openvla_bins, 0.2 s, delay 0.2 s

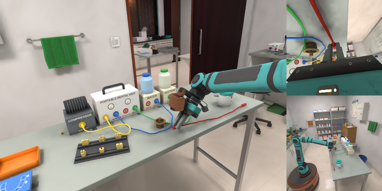R 156 138 777, -51 85 7, 42 32 -85, 13. Camera 496, -8 -92 -39

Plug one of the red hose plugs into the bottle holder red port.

110 96 130 131 155 139 1
